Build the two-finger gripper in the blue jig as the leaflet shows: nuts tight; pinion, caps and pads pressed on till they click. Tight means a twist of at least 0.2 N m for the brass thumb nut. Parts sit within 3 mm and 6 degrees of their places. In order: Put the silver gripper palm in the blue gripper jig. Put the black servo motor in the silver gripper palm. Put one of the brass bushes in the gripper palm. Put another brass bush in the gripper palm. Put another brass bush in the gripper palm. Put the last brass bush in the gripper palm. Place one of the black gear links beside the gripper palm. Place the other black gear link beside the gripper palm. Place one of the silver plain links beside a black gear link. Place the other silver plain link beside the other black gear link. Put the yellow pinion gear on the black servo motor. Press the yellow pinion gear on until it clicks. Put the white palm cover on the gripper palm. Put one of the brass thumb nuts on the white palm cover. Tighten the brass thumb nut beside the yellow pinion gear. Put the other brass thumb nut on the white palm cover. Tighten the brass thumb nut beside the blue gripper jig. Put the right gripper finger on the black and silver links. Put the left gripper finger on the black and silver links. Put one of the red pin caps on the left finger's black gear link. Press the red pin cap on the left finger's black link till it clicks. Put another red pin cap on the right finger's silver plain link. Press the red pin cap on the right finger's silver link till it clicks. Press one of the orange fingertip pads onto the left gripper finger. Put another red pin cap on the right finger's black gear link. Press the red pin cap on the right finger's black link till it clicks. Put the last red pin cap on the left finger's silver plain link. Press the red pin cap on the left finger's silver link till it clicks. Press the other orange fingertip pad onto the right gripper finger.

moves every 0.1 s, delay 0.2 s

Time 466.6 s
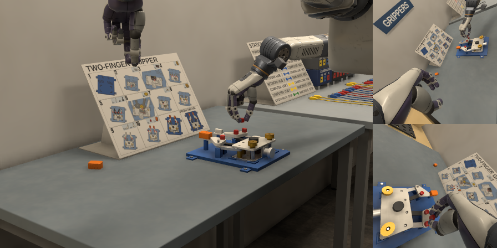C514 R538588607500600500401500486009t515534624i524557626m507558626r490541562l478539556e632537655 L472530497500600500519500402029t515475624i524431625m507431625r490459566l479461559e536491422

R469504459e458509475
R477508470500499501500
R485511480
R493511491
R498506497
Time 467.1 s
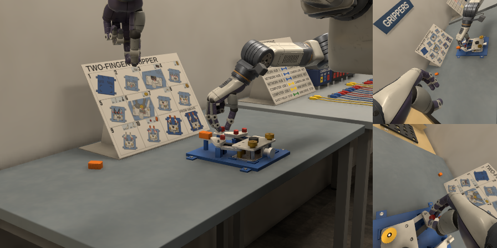C514 R523589586500600500401500485009t515534624i524557626m507558626r490541562l478539556e610543644 L472530497500600500519500402029t515475624i524431625m507431625r490459566l479461559e536491422

R500503500
hold
hold
hold
hold
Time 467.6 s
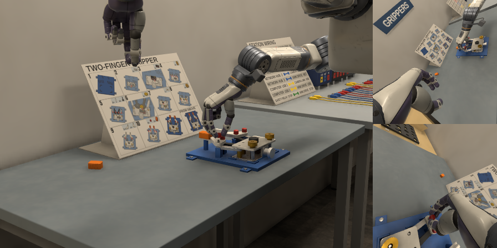C514 R521592584500600500401500485009t515534624i524557626m507558626r490541562l478539556e609545641 L473530497500600500519500402029t515475624i524431625m507431625r490459566l479461559e536491422

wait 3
R500501500t500503500
R500502500
R500504500
R500504500
R500504500
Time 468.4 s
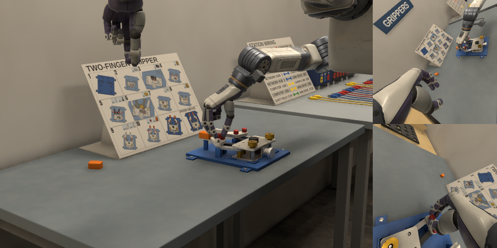C514 R521593584500600500401500485009t515533625i524557626m507558626r490541562l478539556e609545641 L473530497500600500519500402029t515475624i524431625m507431625r490459566l479461559e536491422

R500504500
R500505500
R500505500
R500504500
hold
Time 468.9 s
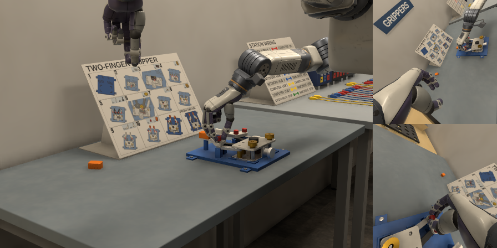C514 R521595584500600500401500485009t515533625i524557626m507558626r490541562l478539556e609546641 L473530497500600500519500402029t515475624i524431625m507431625r490459566l479461559e536491422

R500501500
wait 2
Rt500502500i500499500
Rt500499500i500500501m500499500
Rt500498500i500502500m500502500
Rt500496500i500504500m500505500
Rt500496500i500505499m500505500
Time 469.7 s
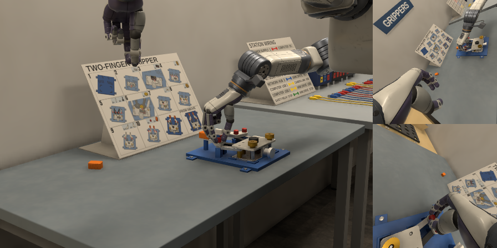C514 R521596584500600500401500485010t515533625i524558627m507558626r490541562l478539556e610546640 L473530497500600500519500402029t515475624i524431625m507431625r490459566l479461559e536491422

Rt500498500i500505500m500504500r500500501l500500501
Rr500500502l500500502
Rt500501500i500501500
Rr500500502l501500502
Rr500500502
hold
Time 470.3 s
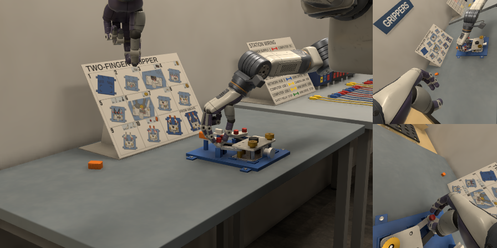C514 R521596584500600500401500485019t515530625i524563626m507564626r490541564l479539559e610546640 L473530497500600500519500402029t515475624i524431625m507431625r490459566l479461559e536491422

R500499500r500499501
R500497500
R500494500
R499492500
R498491500
R496492500
R493494499
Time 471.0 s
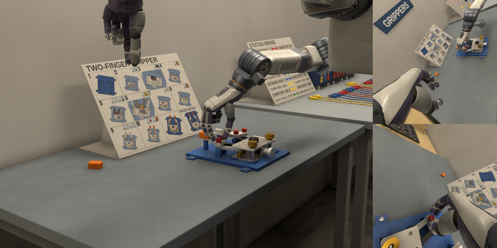C514 R521594584500600500401500485019t515530625i524563626m507564626r490540566l479539559e609546641 L473530497500600500519500402029t515475624i524431625m507431625r490459566l479461559e536491422

R490498499500501499500
R490501498
R492502499
R496503500
R499503500
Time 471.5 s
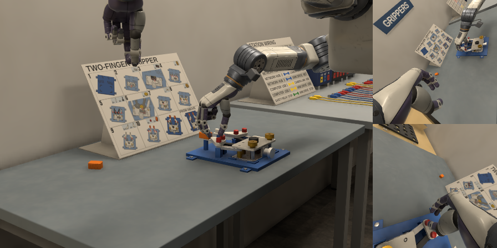C514 R517592583500600500401500486019t515530625i524563626m507564626r490540566l479539559e606544640 L473530497500600500519500402029t515475624i524431625m507431625r490459566l479461559e536491422

R500504500
R500503500
hold
hold
R500506500
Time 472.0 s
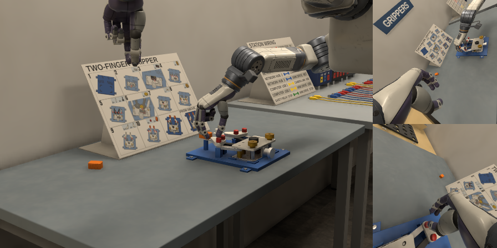C514 R516593583500600500401500486019t515530625i524563626m507564626r490540566l479539559e605545639 L473530497500600500519500402029t515475624i524431625m507431625r490459566l479461559e536491422

R500509500t500500499
R501511501
R501512501
R500512501t501501500
R500512501
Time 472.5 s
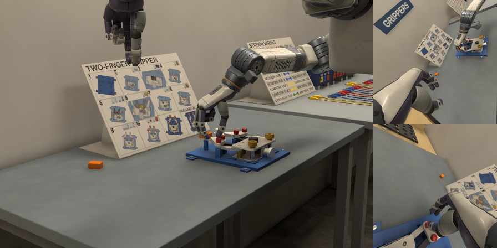C514 R516593583500600500401500486019t514529624i524563626m507564626r490540566l479539559e605545639 L473530497500600500519500402029t515475624i524431625m507431625r490459566l479461559e536491422

R500512501500500500500
hold
Rt501502501
Rt502502501
Rt502502501
R501511502 Lt500503500i500497500m500497500
R501507502
R501498502e502496504
R503483503
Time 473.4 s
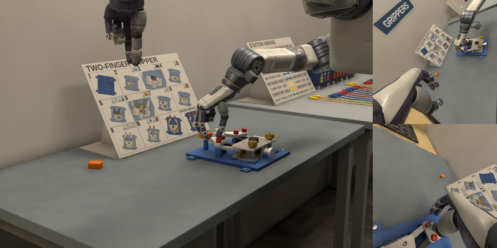C514 R516593583501600500401501486019t515530624i524563626m507564626r490540566l479539559e605545638 L473530497500600500519500402032t515477624i524430625m507429625r490459566l479461559e536491422

R508468507
R517457512500501501500t500499500
R526455518t499499500
R532455523500502500500
R535456526500503500500e528475528
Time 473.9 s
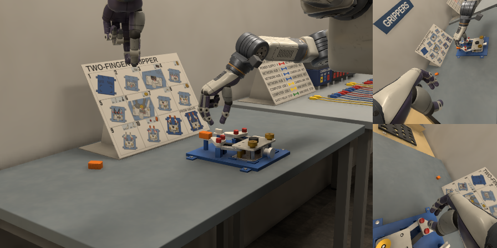C514 R521581586500600500401500486018t516531625i524564626m507564626r490540566l479539559e607540643 L472530497500600500519500402035t515478624i524429625m507428625r490459566l479461559e536491422

R537456526
R537456526500502499500
R538456527500502499500
R537456527500503499500
R537456527
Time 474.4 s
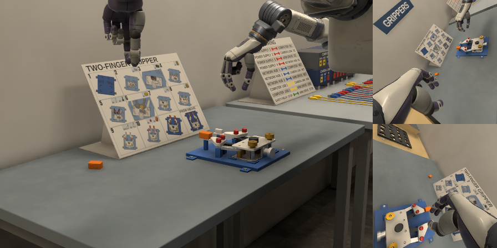C514 R538560599499600500400499490018t515530625i524563626m507564626r490540566l479539559e621529656 L472530497500600500519500402035t515478624i524429625m507428625r490459566l479461559e536491422

R537456527500502499500
R538456527500502499500
R537459526500503499500
R537465526500503499500
R537476527
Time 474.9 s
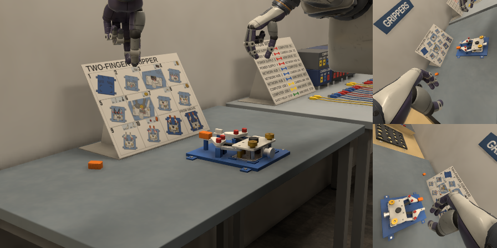C514 R556539612499600500400499494018t515530625i524564626m507564626r490540566l479539559e639517663 L472530497500600500519500402035t515478624i524429625m507428625r490459566l479461559e536491422

R538488527499502500500
R538496527499502500500 L500500502
R538500527500503499500 L499500504
R537500527500503499500 L495502510500501500500
R536500526 L489506519500503500500
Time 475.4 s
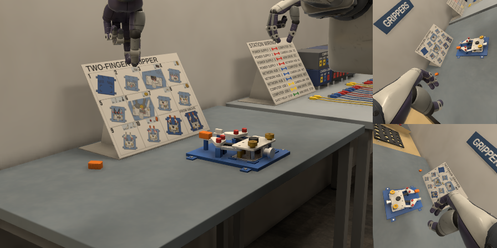C514 R574530624499600500400499499018t515530625i524563626m507564626r490540566l479539559e664510663 L472530498500600500519500402035t515478624i524429625m507428625r490459566l479461559e536491422

R536500527500502500500 L483512529500504500500
R537500527500503500500 L478520538500505500500
R537501527500503500500 L476527543500506500500
R537500527500503500500 L475532546500507500500
R537500527 L475535546500506500500
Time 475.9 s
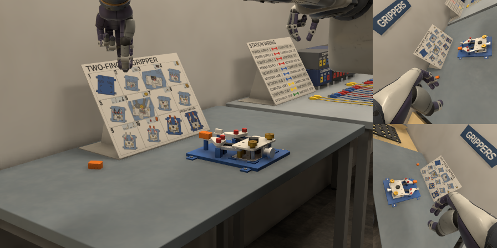C514 R592530637500600500400500503018t515530625i524564626m507564626r490540566l479539559e692502653 L466536510500600500513500401035t515478624i524429625m507428625r490459566l479461559e525492427

R537500526500502500500 L475535546500506501500
R537500526500503500500e530481464 L475535546500506501500
R537500527e525487467 L475535546500506501500
R537500527500503500500 L476535546500506500500
R537500527 L475535546500506501500
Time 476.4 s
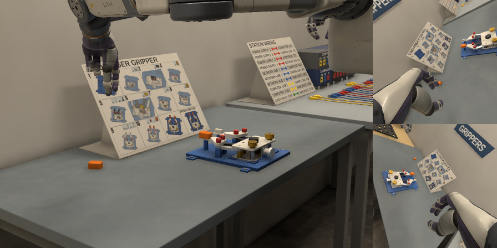C514 R610530650500600500400500507018t515530625i524564626m507564626r490540566l479539559e712490634 L453552532500600500502500400035t515478624i524429625m507428625r490459566l479461559e504499444

R537500527500503499500 L475535546501506501500e473517551
R537500527 L475535546501506501500e476518555
R537500527500503500500 L475534546500506501500
R537500526500503500500 L476535545500506501500
R537501526 L479535540500506501500
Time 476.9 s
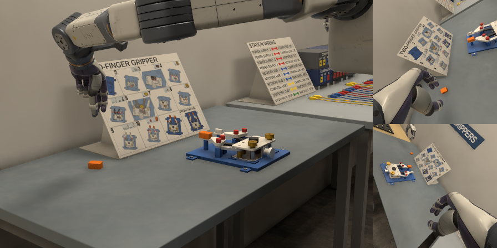C514 R626530662500600500401500511018t515530625i524564626m507564626r490540566l479539559e721486621 L443568552500600500493500400035t515478624i524429625m507428625r490459566l479461559e490508468

R536501525500502499500 L483535531500505501500
R531500522500502500500 L488535521
R524500517500502500500 L494535511
R515500510 L498534503
R508500505 L499531500500500500500
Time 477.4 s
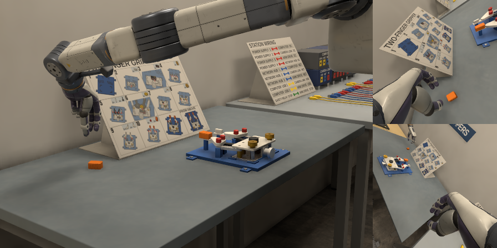C514 R644530675500600500401500515018t515530625i524563626m507564626r490540566l479539559e724485615 L433586570500600500484500401035t515478624i524429625m507428625r490459566l479461559e486519495

L499525500
L500518501
L500510500
hold
hold
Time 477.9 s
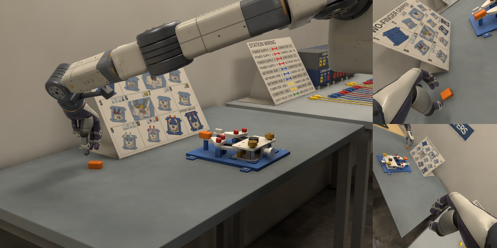C514 R647530677500600500401500516018t515530625i524564626m507564626r490540566l479539559e724485614 L433598571500600500484500401035t515478624i524429625m507428625r490459566l479461559e488526502

hold
hold
hold
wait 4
L502505500
L505509499e500501496
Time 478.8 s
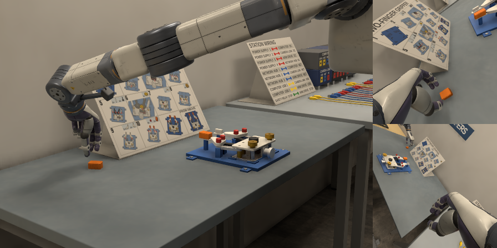C514 R647530677500600500401500516018t515530625i524564626m507564626r490540566l479539559e724485614 L433599571500600500484500401035t515478624i524429625m507428625r490459566l479461559e488527503

L508512499
L507511499
L505512500
L502511500
L501511500
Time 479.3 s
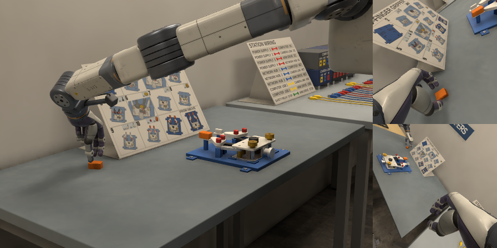C514 R647530677500600500401500516018t515530625i524564626m507564626r490540566l479539559e724486614 L435603570500600500484500401035t515478624i524429625m507428625r490459566l479461559e489528501

L500509500
L500506500
L500504500
hold
hold
